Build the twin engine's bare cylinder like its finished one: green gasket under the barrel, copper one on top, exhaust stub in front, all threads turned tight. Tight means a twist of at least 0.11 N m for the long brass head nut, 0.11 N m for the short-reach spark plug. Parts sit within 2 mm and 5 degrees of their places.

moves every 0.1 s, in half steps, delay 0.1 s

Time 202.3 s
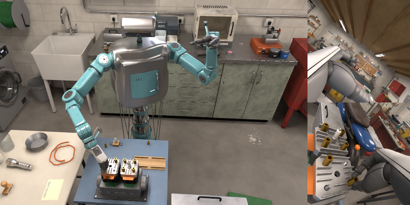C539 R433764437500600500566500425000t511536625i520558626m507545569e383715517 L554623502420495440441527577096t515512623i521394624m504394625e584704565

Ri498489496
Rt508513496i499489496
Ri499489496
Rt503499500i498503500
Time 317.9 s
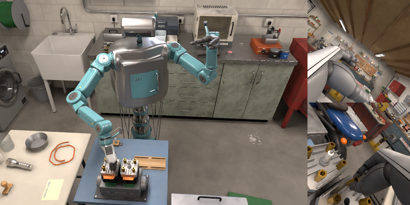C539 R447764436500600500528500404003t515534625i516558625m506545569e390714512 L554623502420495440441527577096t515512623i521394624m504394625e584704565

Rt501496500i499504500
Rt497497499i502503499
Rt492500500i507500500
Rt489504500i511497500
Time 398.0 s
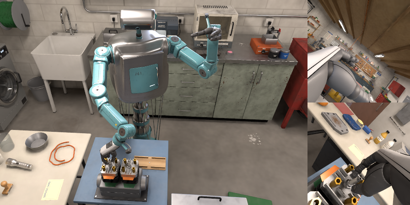C539 R441761443499600500401499486003t505534625i526558626m507545570e425698505 L554613502420495440441527577096t515512623i521394624m504394625e583694566

Rt507511498i495489497
Rt509511498i494489497
Rt509507499i496494498
Rt510507499
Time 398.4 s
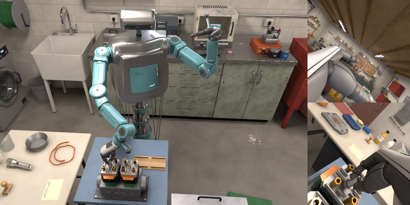C539 R441761443499600500401499486000t507539625i523552626m507545570e425698505 L554613502420495440441527577096t515512623i521394624m504394625e583694566

Rt510507498i498494497
Rt510508497
Rt510509496i497492496
Ri497491496
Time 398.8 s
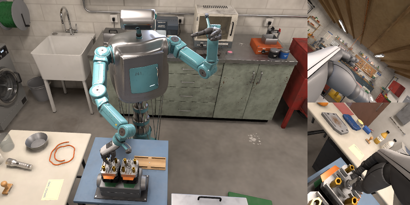C539 R441761443499600500401499486000t509537624i522554626m507545570e425698505 L554613502420495440441527577096t515512623i521394624m504394625e583694566

Rt509511496i497491496
R500500502t509512496
hold
Rt502499500i498503500
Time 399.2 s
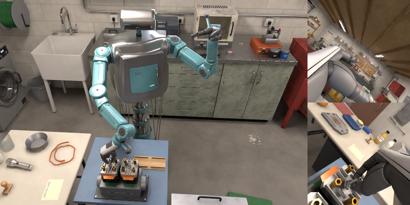C539 R441761443499600500401499486000t515535624i517556626m507545570e425698505 L554613502420495440441527577096t515512623i521394624m504394625e583694566

Rt500495500i498505500
Ri499505500
Rt495497500i504502500
Rt491501500i508499500
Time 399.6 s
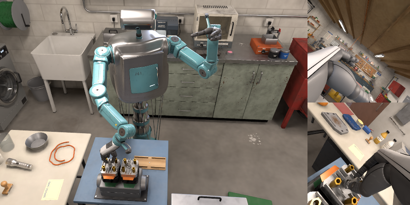C539 R441761443499600500401499486007t516531624i516560626m507545570e425698505 L554613502420495440441527577096t515512623i521394624m504394625e583694566

Rt489505500i510496500
Rt492506500i507495500
R500500500t498507499i502494499
Rt505509499i497491498
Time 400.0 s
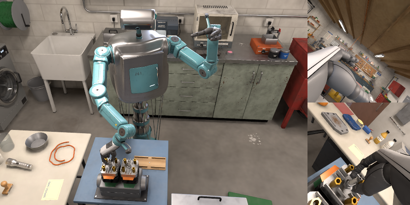C539 R441761443499600500401499486000t505535625i527556626m507545570e425698505 L554613502420495440441527577096t515512623i521394624m504394625e583694566

Rt509511498i495488497
Rt510507499i496493498
hold
Rt510507499i497493497
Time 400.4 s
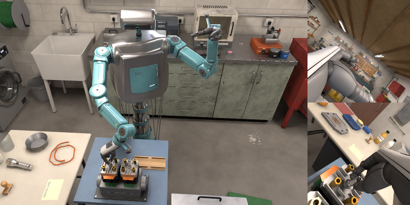C539 R441761443499600500401499486000t507538624i524552626m507545570e425698505 L554613502420495440441527577096t515512623i521394624m504394625e583694566

Rt510508498i497493497
Rt510509497i496492496
hold
Rt510510496i497491496
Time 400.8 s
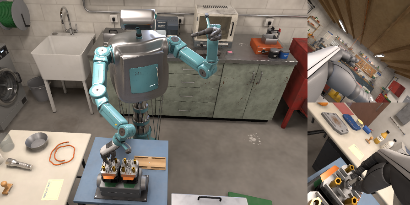C539 R441761443499600500401499486000t510536625i520555626m507545570e425698505 L554613502420495440441527577096t515512623i521394624m504394625e583694566

Rt509512496i498490496
hold
Rt503500500i499501500
Rt502497500i499504500
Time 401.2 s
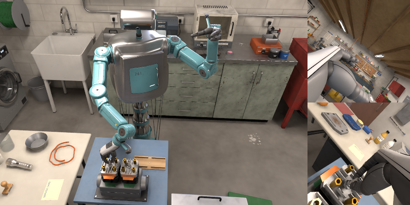C539 R441761443499600500401499486001t515535625i516556626m507545570e425698505 L554613502420495440441527577096t515512623i521394624m504394625e583694566

Rt501496500i499505500
Rt498497500i502503500
Rt493499500i507500500
Rt489503500i510497500
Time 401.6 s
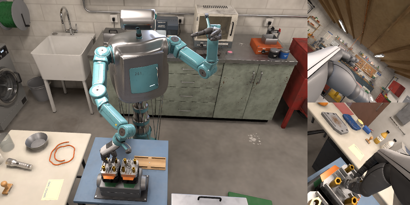C539 R441761443499600500401499486007t515531625i517561626m507545570e425698505 L554613502420495440441527577096t515512623i521394624m504394625e583694566

Rt490506500i509495500
Rt496507499i504494499
Rt503509499i498492498
Rt508510498i495489497
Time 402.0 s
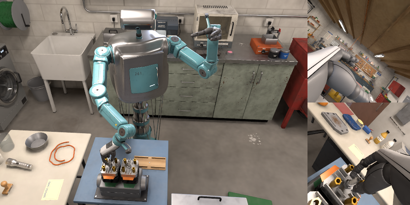C539 R441761443499600500401499486000t505537625i527555625m507545570e425698505 L554613502420495440441527577096t515512623i521394624m504394625e583694566

Rt509510498i495489497
Rt510506499i497493498
Rt510506499i497494498
Rt510507498i497494497
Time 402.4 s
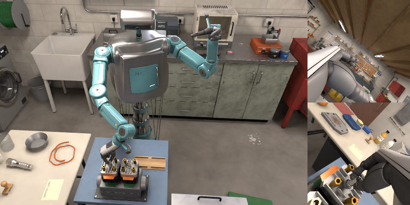C539 R441761443499600500401499486000t507539625i524552626m507545570e425698505 L554613502420495440441527577096t515512623i521394624m504394625e583694566

Rt510508497i496493496
Rt510509497
Rt510510496i497491496
Ri498491496
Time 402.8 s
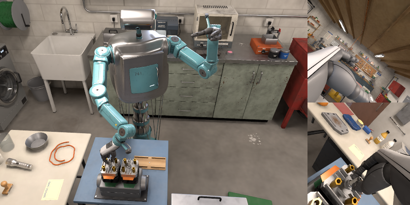C539 R441761443499600500401499486000t511536625i520554625m507545570e425698505 L554613502420495440441527577096t515512623i521394624m504394625e583694566

Rt508512496
hold
Rt502498500i498503500
Rt500495500i498506500
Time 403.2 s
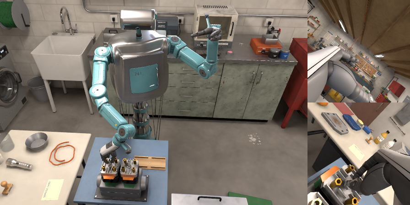C539 R441761443499600500401499486000t517535625i517556625m507545570e425698505 L554613502420495440441527577096t515512623i521394624m504394625e583694566

Rt498495500i499505500
Rt494498500i504502500
Rt490502500i508498500
Rt489505500i510495500
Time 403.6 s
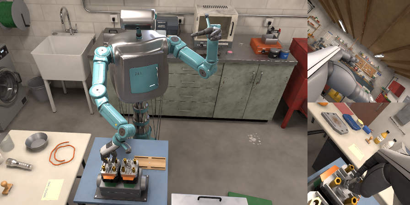C539 R441761443499600500401499486007t513531625i519561625m507545570e425698505 L554613502420495440441527577096t515512623i521394624m504394625e583694566

Rt493506500i507494500
Rt500508499i501493499
Rt507510499i496490498
Rt509511498i494489497
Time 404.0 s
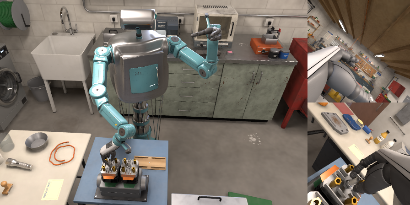C539 R441761443499600500401499486000t505538624i526553625m507545570e425698505 L554613502420495440441527577096t515512623i521394624m504394625e583694566

Rt510507499i496493498
hold
Rt510507498i497493497
Rt510508497
